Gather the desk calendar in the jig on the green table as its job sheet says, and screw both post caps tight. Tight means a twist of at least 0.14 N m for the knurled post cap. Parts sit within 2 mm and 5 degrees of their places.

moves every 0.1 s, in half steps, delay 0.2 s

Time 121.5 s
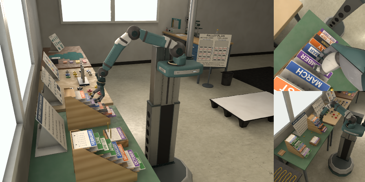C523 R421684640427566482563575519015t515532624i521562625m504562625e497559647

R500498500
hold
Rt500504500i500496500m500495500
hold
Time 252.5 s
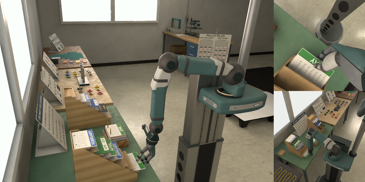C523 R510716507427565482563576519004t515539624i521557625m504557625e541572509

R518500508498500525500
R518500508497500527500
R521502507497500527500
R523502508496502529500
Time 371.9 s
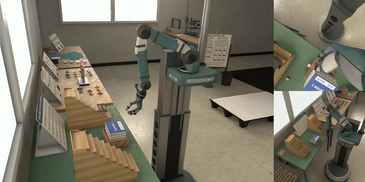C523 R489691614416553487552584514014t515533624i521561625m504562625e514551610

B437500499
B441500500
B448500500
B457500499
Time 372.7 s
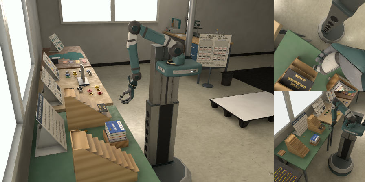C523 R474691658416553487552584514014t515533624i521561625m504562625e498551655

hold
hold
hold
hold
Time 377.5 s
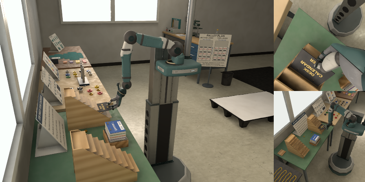C523 R449702650409537482534593515000t515540623i520553624m504553624e492568652

R548500516498502525500
R559498520499504519500
R568490524498504514500
R577478528499506517500
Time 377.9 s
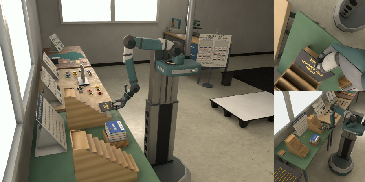C523 R458702653403519483517598513000t515540623i520553624m504552624e490576653

R573472526499506517500
R559476520499504513500
R536484513499504508500
R515494506500502504500t501517493i500490496m500495498
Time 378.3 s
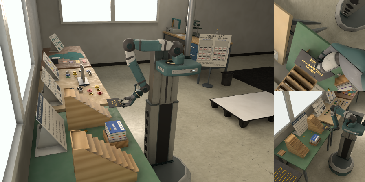C523 R471698658401509486507599512000t515539623i520552624m504552624e489582657

R504498502
hold
hold
B503500500
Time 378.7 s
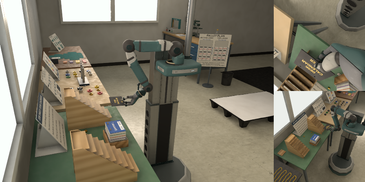C523 R476695660401505487504599512000t515539623i521552624m504552624e489584658

B510500500
B521500500
B533500501
B543500501
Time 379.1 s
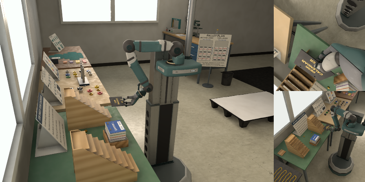C523 R477695658401505487504599511000t515539623i521552624m504552624e490584656

R502500496 B551500501
B558500501
B563500501
B565500501
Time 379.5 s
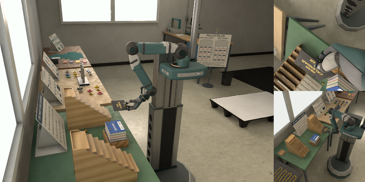C523 R482695641401505487504599511000t515539623i521552624m504552624e495584639

B566500502
B564500502
B560500501
B555500501
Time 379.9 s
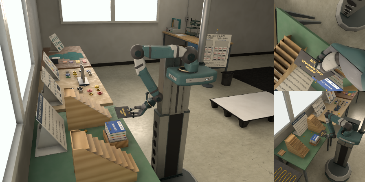C523 R493695611401505487504599512000t515539623i521552624m504552624e505584612

B547500501
B538500501
B528500501
B517500500
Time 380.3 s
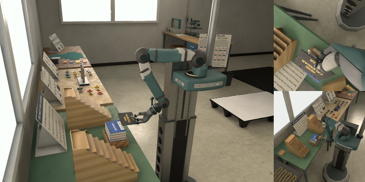C523 R501695589401505486504599512000t515539623i521552624m504552624e513584589

hold
hold
R478490499500498489500 B500500500
R459480493502498479500
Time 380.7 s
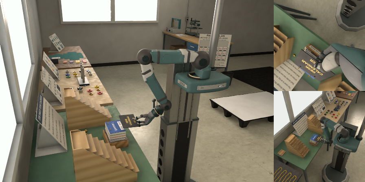C523 R502695583401505486504599512000t515539623i521552624m504552624e515584581

R446472490505496474500
R439470491504496471500
R434472491504496471500
R436480487503496473500t501518492
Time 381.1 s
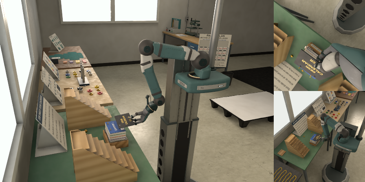C523 R493692582403521485518597514000t515539623i521552624m504552624e517570581

R445490485502496481500
R459500489500498489500
R478502495500498496500
hold
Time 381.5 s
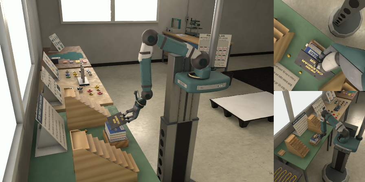C523 R481689579408536483534593517000t515539623i521552624m504552624e522555580

hold
R501500498500500500500
hold
hold
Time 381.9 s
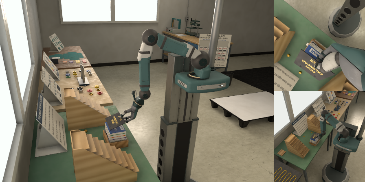C523 R479689579409537482535592517000t515539623i521552624m504552624e522555580

R500508500
R501514498
R501518498
R501518498
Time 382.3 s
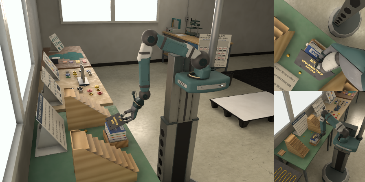C523 R479690579409538482535592517000t515539623i521552624m504552624e522556580

R500518500
R500516500
R502510501
hold
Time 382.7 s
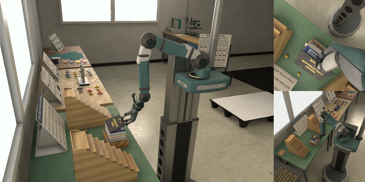C523 R479694578409538482535592517000t515539623i521552624m504552624e520559579

hold
hold
R498500499500500496500t500509497i499495498m501498499
R498500499501500494500t500501500i500499500m500499500
R500500500501500494500t500498500i500502500m500502500
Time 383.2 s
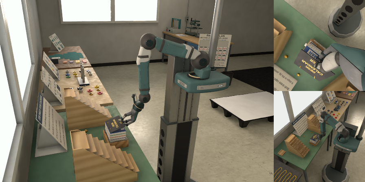C523 R479695579409538482535592517000t515539623i521552624m504552624e520561579

R500500500501500494500t500496500i500504500m499505500
R498500499500500489500i500505500m500505500
R497498501502500486500
R499498502503500484500
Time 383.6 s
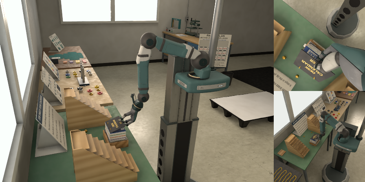C523 R479695578411542482539590517003t515536624i521554624m504554624e520559579

R502498501502500486500
R513500506500500489500
R527502509501502494500
R539498515500506496500
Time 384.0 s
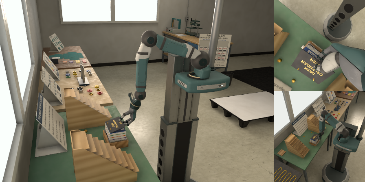C523 R479696579416552483549585518009t515534624i521558625m504558624e521556580

R551490518499508497500
R562480522497508501500i500501500m500502500
R566476524499508502500t500499500i500502500m500503500
R551480518499506502500t500498501i500502501m500503501
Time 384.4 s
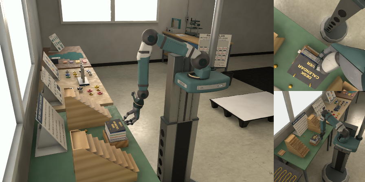C523 R487695582417555486553584516009t515534624i521558625m504558624e522554581

R530488511499504502500i500502501
R513494506
Ri500501500
hold
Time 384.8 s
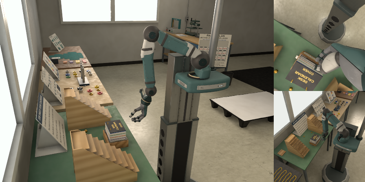C523 R498691585416553489552584513013t515533624i521561625m504561625e524550583

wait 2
Rt500498500i500502501
Rt500489502i499513503m501493494
Rt500474502i497529502m502482476
Rt500463499i496537498m502485461
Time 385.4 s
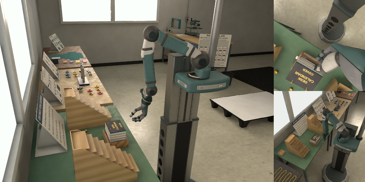C523 R499690586416553489552585513016t515531625i521563626m504561625e524550584

Rt500467496i495530495m502492464
Rm501500475
Rm500500488
hold
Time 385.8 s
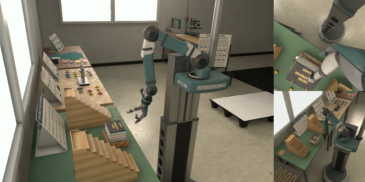C523 R499690586416553489552585513065t515494624i517602625m506544583e524550584

Rm500500498
Rm500500499
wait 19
B496500500
B485500500
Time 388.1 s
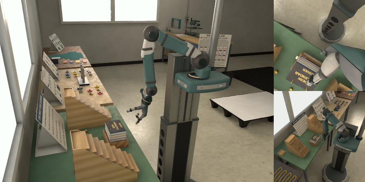C523 R499690586416553489552585513072t515488623i516606623m506544575e524550584

B470500500
B456500500
B448500500
B447500500
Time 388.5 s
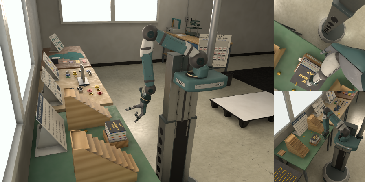C523 R496690594416553489552585513072t515488623i515606623m506544575e522550590

B451500500
B460500500
B474500500
hold
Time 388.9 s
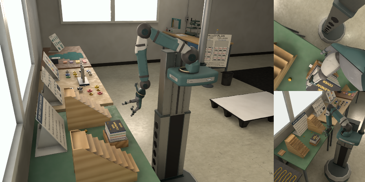C523 R489690615416553489552584513072t515488623i515606623m506544575e515550611

hold
B500500500
R500502500
R498510506e500510500
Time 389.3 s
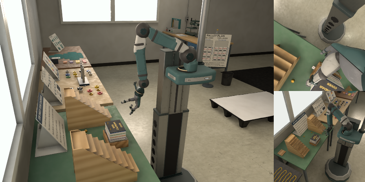C523 R487690619416553489552585513072t515488623i515606623m506544575e512550617

R499526502e500526500
R502538496e500538500
R501540498e500542500
R499534502e502534501
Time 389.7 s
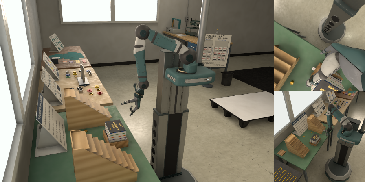C523 R487695619416553489552584513072t515488623i515606623m506544575e512553617

R499520502e502520501
hold
hold
hold
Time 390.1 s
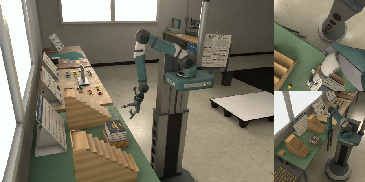C523 R487700619416553489552585513072t515488623i515606623m506544575e512560617

R500500500
hold
R500500500502498501500t500508502i499492502
R496500500508482501500t500518502i499482502
